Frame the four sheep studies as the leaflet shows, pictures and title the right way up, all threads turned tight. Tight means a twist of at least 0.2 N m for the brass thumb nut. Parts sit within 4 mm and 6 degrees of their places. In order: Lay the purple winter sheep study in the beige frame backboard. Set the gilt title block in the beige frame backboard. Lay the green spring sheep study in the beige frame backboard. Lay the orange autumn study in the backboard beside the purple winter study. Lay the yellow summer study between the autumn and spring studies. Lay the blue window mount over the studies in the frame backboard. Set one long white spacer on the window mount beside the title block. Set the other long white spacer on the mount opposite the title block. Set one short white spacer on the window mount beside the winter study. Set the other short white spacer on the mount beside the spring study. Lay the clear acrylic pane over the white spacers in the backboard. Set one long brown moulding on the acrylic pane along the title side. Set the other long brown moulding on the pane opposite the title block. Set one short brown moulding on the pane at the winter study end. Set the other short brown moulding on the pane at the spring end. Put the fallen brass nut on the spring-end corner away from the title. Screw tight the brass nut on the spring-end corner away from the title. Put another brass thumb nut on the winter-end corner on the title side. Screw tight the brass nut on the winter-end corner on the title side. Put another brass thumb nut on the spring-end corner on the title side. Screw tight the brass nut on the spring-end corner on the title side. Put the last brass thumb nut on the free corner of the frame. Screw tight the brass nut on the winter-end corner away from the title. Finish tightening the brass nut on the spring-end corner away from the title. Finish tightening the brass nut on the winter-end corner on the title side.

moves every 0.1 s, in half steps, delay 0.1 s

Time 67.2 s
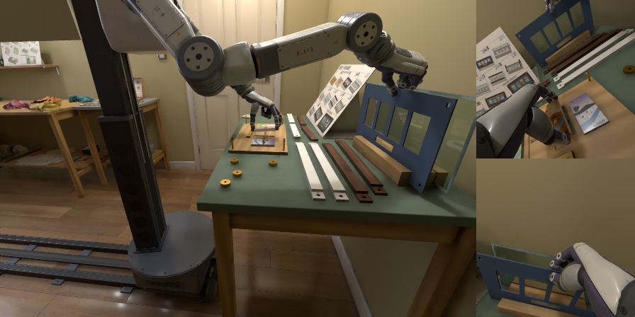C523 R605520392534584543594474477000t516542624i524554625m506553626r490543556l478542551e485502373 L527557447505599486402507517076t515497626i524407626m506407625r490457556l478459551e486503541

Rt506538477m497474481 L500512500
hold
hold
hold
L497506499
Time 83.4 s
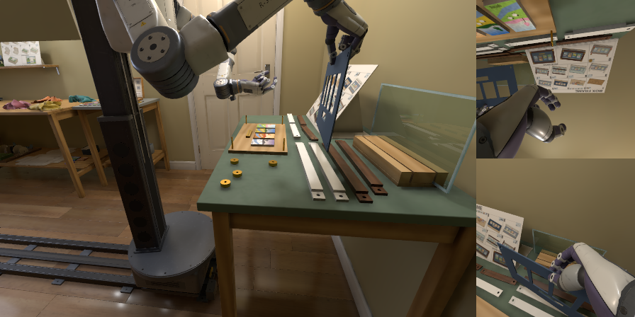C523 R566500397505588548600499491000t516540625i522553625m506550623r490543556l478542551e471500356 L538514504575439526435440546035t515478625i524429625m506428625r490460566l479461559e485484569

Rt501540476m498480486 L467538475575502470500e475544486
L464542469572502470500e476544483
L458548463573502467500e473544482
L459550460568502467500
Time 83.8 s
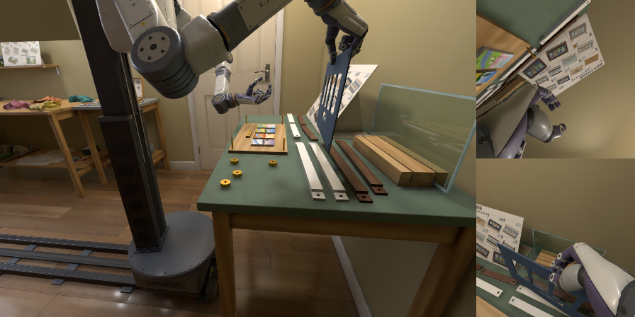C523 R566500397505588548600499491000t515540624i522553625m506550623r490543556l478542551e471500356 L531521497559420486421439513035t515478625i524429625m506428625r490460566l479461559e481493566

L477540460552502475500
L498526461536502483500
L505514475519502493500
L502504490505500497500
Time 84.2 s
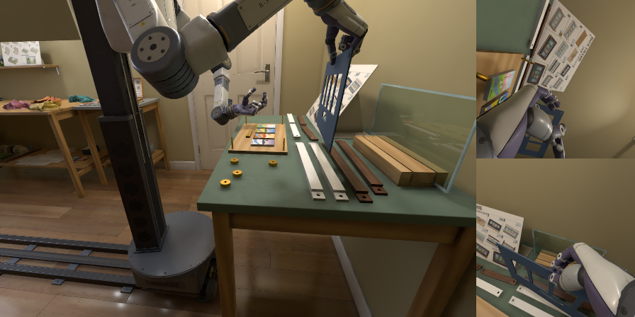C523 R566500397505588548600499491000t515540624i522553625m506550623r490543556l478542551e471500356 L525530488543423453411455493035t515478625i524429625m506428625r490460566l479461559e479499560

hold
hold
R491488527 L501500502
R481476555500502500500
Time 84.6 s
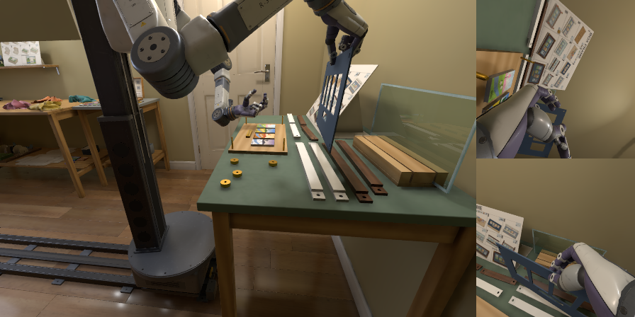C523 R566500397505588548600499491000t515540624i522553625m506550623r490543556l478542551e471500356 L525530486542424451410457492035t515478625i524429625m506428625r490460566l479461559e479499559

R473466579
R469462593500502500500
R466458601500502500500t501541476m498481487
R468460600501502502500
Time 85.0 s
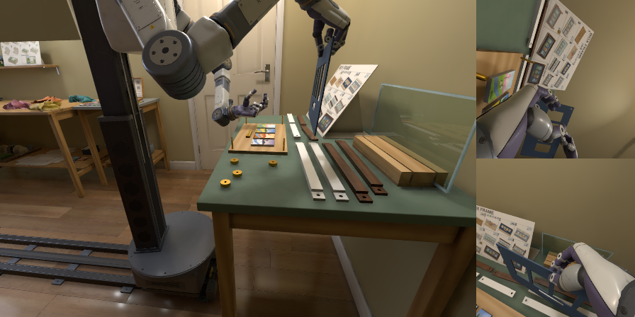C523 R561493412506588548599499489000t515540624i522553625m506550623r490543556l478542551e475501360 L525530486542424451410457492035t515478625i524429625m506428625r490460566l479461559e479499559

R468460600501502502500
R468458600500502500500
R467458598500502500500
R467460598
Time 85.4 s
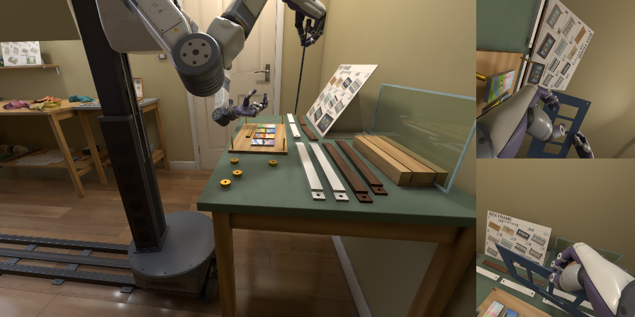C523 R554485434507588548599499487000t515540624i522553624m506550624r490543556l478542551e485501371 L525530486542424451410456492035t515478625i524429625m506428625r490460566l479461559e479499559

R466458601500502500500
R467458598
R467458598501502502500e557462572
R467460598e560440550
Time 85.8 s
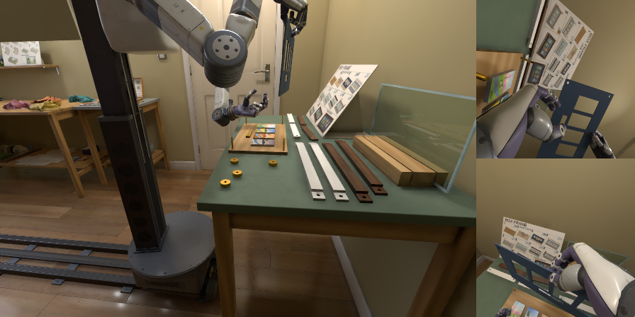C523 R547476455508588548599499486000t515540624i522553624m506550624r490543556l478542551e497498387 L525530486542424451410456492035t515478625i524429625m506428625r490460566l479461559e479499559

R465464597500502500500e560424539
R461472590500502500500e554422535
R453494574e537440524
R445514555e522460516
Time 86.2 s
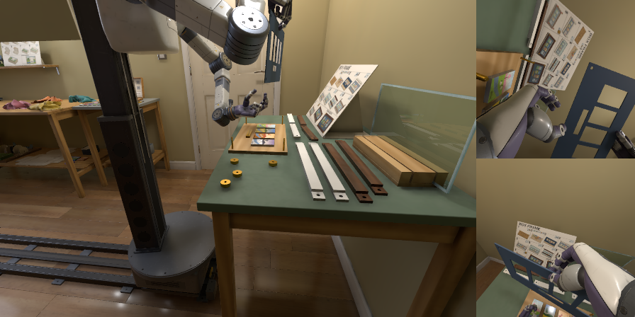C523 R540468476508588547599500484000t515540624i522553624m506550624r490543556l478542551e509483396 L525530486542424451410456492035t515478625i524429625m506428625r490460566l479461559e479499559

R449528533e510478502
R462530513e504486491
R479520502e503484487
R491510500e503484492
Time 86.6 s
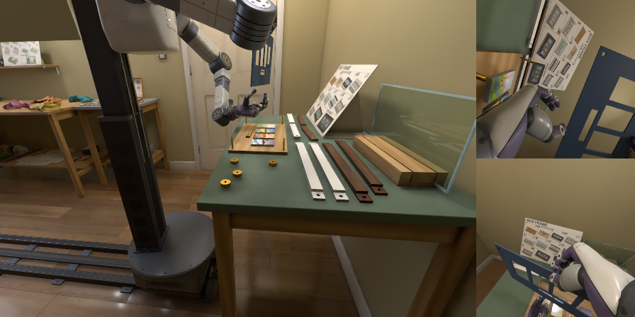C523 R530473484508588547599500484000t515540624i522553624m506550624r490543556l478542551e513477397 L525530486542424451410456492035t515478625i524429625m506428625r490460566l479461559e479499559

R498502501500500500500e503490496
hold
hold
L497490495497508504500
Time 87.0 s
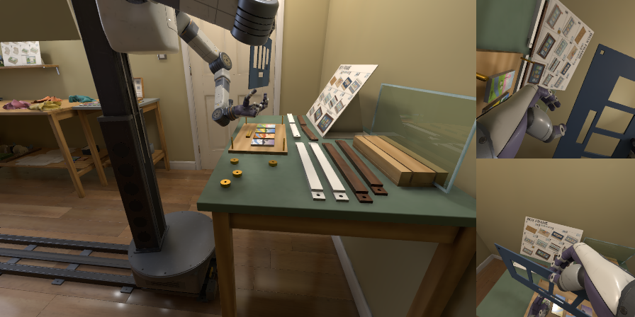C523 R529474484508588547599500483000t515540624i522553624m506550624r490543556l478542551e513475395 L525530486542424451410456492035t515478625i524429625m506428625r490460566l479461559e479499559

L496480488496514509500
L498472488496518509500
L497468490496516509500e502476526
Rt501541475m498481488 L499466494497510506500e491484527
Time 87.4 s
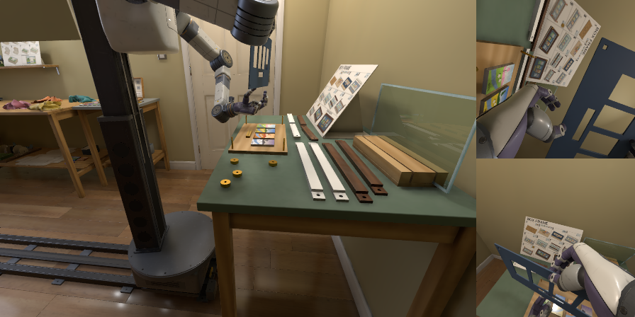C523 R529474484508588548599500483000t515540624i522553624m506550624r490543556l478542551e513476395 L525527484541424449412452500035t515478625i524429625m506428625r490460566l479461559e481496562

L501470497e491490522
L500482500
hold
hold
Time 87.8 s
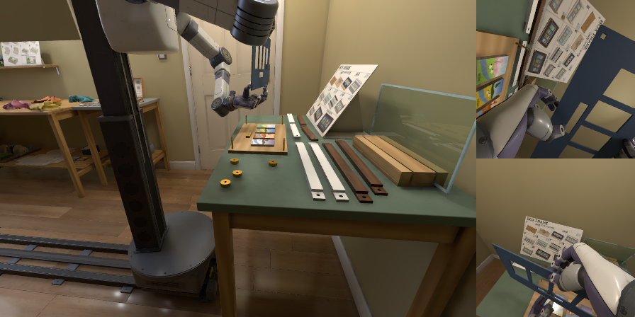C523 R529474484508588547599500483000t514540624i522553624m506551624r490543556l478542551e513476395 L525521484541425449414449505035t515478625i524429625m506428625r490460566l479461559e480493567

hold
Lt500494500i500504500m500505500
hold
Ri497481490 Lt500494500i500504500m500505500
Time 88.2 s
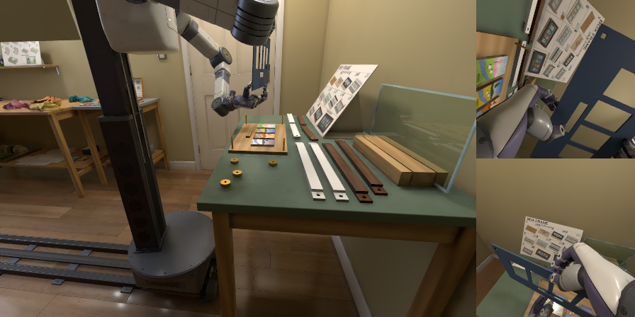C523 R529474484508588547599500483000t514540624i522553624m506551624r490543556l478542551e513476395 L525521484541425449414450505033t515477625i524429625m506429625r490460566l479461559e480493567

Lt500495500i500504500m500505500
Lt500495500i500504500m500505500
Lt500495500i500504500m500505500
Lt500495500i500504500m500505500
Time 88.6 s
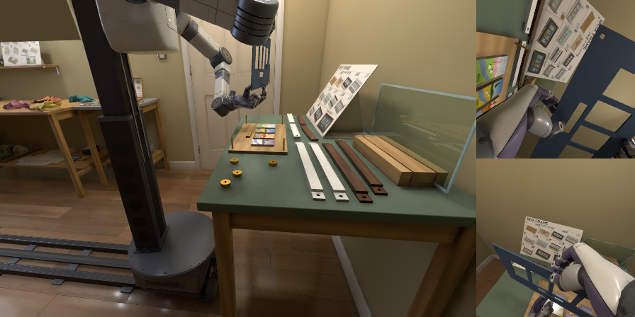C523 R529474484508588547599500483000t514540624i522553624m506551624r490543556l478542551e513476395 L525521484541425449414450505019t515470625i524435625m506436625r490460566l479461559e480493567

Lt500495500i500504500m500505500
Lt500495500i500504500m500505500
Lt500495500i500504500m500505500
Lt500495500i500504500m500505500
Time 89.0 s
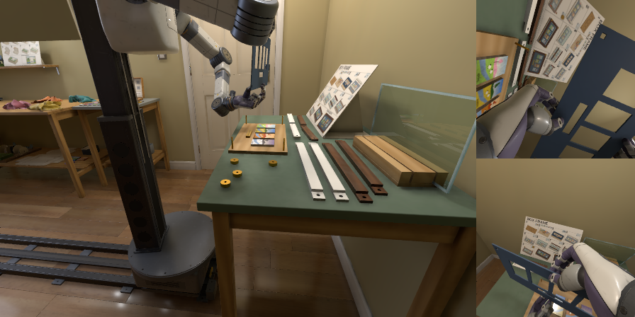C523 R529474484508588547599500483000t514540624i522553624m506551624r490543556l478542551e513476395 L525521484541425449414450505008t515464625i524440625m506442625r490460566l479461559e480493567

Lt500494500i500504500m500505500
Lt500500499i500504500m500500499
Li500505500
Lt502481493i498507497m499510495r500500499l500500499
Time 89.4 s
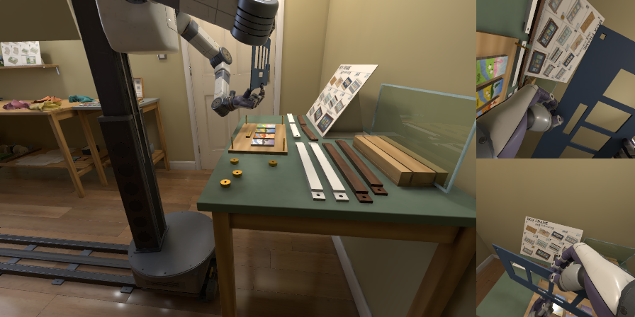C523 R529474484508588547599500483000t514540624i522553624m506551624r490543556l478542551e513476395 L525521484541425449414450505003t515461626i524444626m506444626r490460566l479461559e480493567

Lt504464483i497514493m499518491r500500497l500500497
R499502498 L499500498t507454472i496519489m498523487
R507510492501502506500e500494482 L491508496503500510500t507457473i496519490m499523486r500500497
R514522484505504513500e496490466 L481518494506500520500t508459474m501524485r500500497l501500498
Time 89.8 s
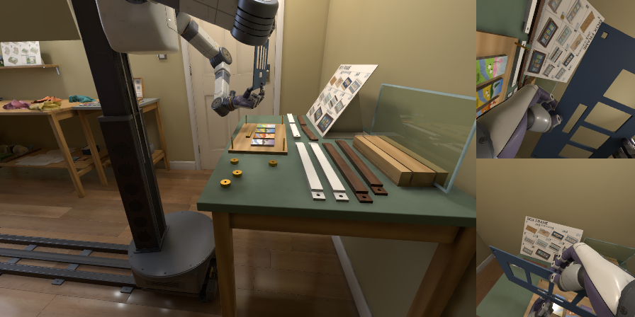C523 R529475484508588547599500483000t514541624i522553624m506551624r490543556l478542551e513476395 L525521484541424449414450505000t514458624i523445625m503445626r490460564l479460557e480493567

R522532477505506518500e490504458 L473524491508500528500t508460475i498521490l501499498
R526542473507506521500e482520460 L469528489509498534500r500500497l501499498
R528548472507506523500 L467528488510498537500i497520490r500500497l500500498
R526548473506506524500 L469524487510498537500
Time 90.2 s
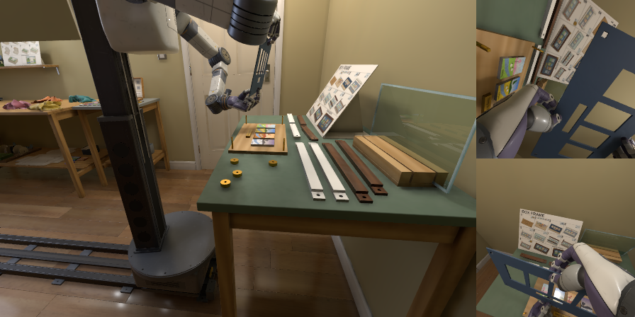C523 R533481480499586550597513480000t514541624i522553624m506552625r490543556l478542551e511477387 L520526482554436445424435502000t514457624i522445625m506444626r490460561l479460555e477493569

R526550473506506524500 L469522487510498537500m498525484r500499497l500500498
R526554471505506522500i497481490m498479485 L470522486509500538500e498494505
R526558471503506523500 L472520485509500538500e504492503
R525558474503506523500 L474518484510498537500r499499499l500499499e506494499
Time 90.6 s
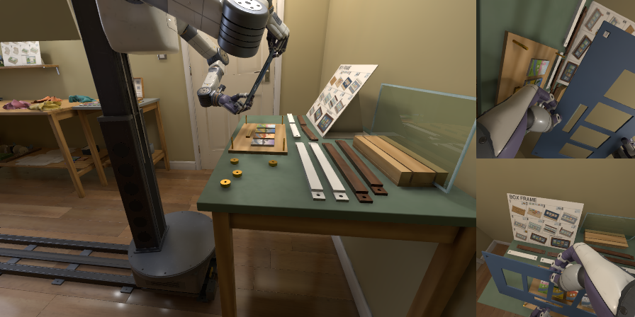C523 R538492474486583554592531477000t513541624i522553625m506552625r490543556l478542551e506483381 L514532479569457442445417495000t515457624i523445625m507444626r490460558l479460552e476492572

R525562474503506523500t503540476i496483491m498478485 L474516484510498537500e507496496
R522564473503506523500 L476516483509498536500e512496494
R520566474503506523500 L478516484509498536500r500498499l500499499
R518566475503504523500t503539477i497479489m498477484e480526497 L482514482510498537500
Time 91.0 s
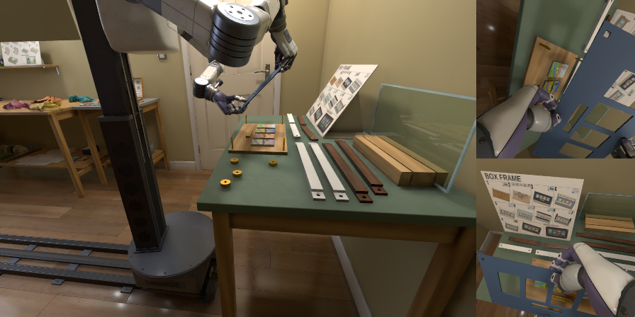C523 R542506469473578557584548475000t514542624i522554625m506553625r490543556l478542551e501487377 L508537476578482441469406488000t515457624i523445625m507444626r490459557l478459552e477492571

R517570476501504524500e480528501 L484514481510498537500
R515572477500504522500 L485516483510498537500
R513576477500504522500i496481490m498476484 L486516482510498537500
R513580477500504522500 L490518480510498537500t507461476m497526483
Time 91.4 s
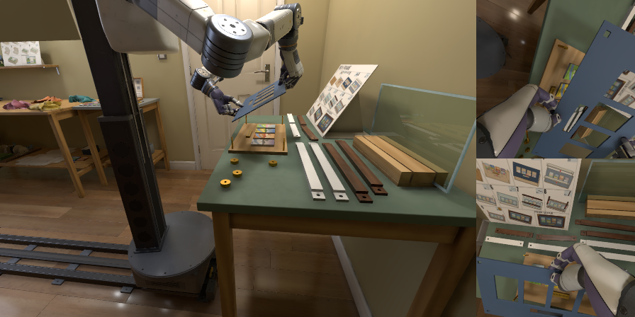C523 R545520464461571559573562473000t514542624i524554625m506553625r490543556l478542551e497492377 L505541472580508441496402481000t515457624i523445625m507444626r490457556l478458551e482490567

R510584477499504525500 L492520480510498537500
R509584478502502526500t503537478i496479489m498475483 L494520480510498537500
R508584480505502527500 L497522481509498536500
R506580481505500527500 L500522482508498532500
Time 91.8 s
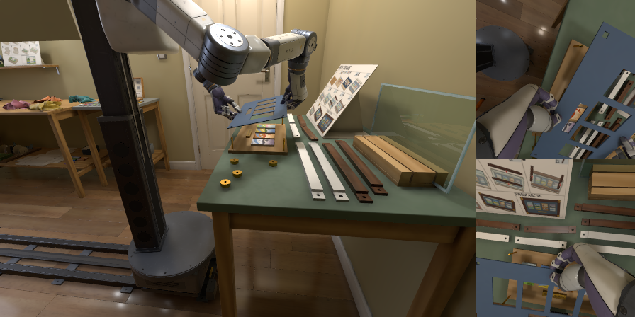C523 R547538459449561561559576473000t514543624i523556625m506554626r490543556l478542551e495496379 L503546468575534444522406473000t515457624i523445625m507445626r490457556l478458551e488488562

R503568487504500521500 L500524487506498524500
R501548493501500511500 L500524491503500514500
R499526498 L498516496502500508500
R500512500 L497508499
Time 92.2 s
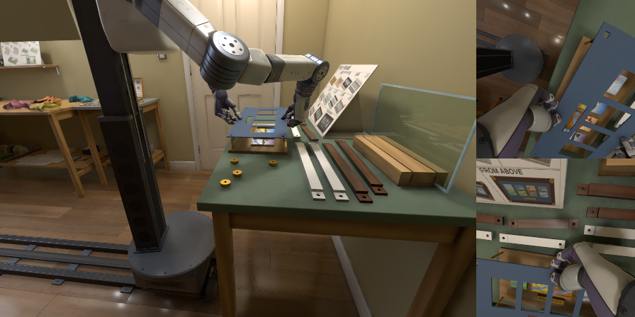C523 R548552456440549563546586476000t514543624i524556625m506554626r490543556l478542551e495499385 L502552465569548446538412470000t515457624i523445625m507445626r490457556l478458551e491487557

R500504500
hold
hold
R500500500496500497500 L500500500498500501500
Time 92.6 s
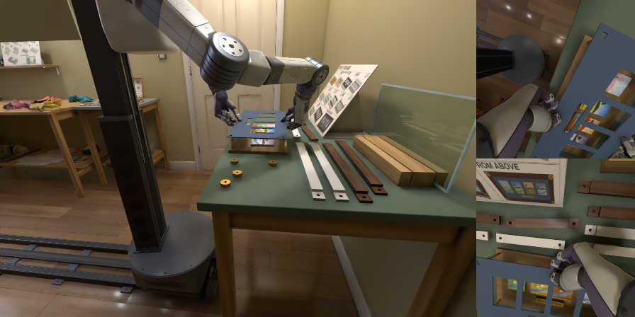C523 R547553456440550563546586476000t514543624i524556625m506554626r490543556l478542551e495499385 L502553465568549446539413470000t515457624i523445625m507445626r490457556l478458551e491488557

R500500500493498499500 L501502497494498501500
R500500500493498499500 L501502497493498499500m497526482
R501500502493498499500t503536479i495478489m498474482 L501502497494498501500
hold
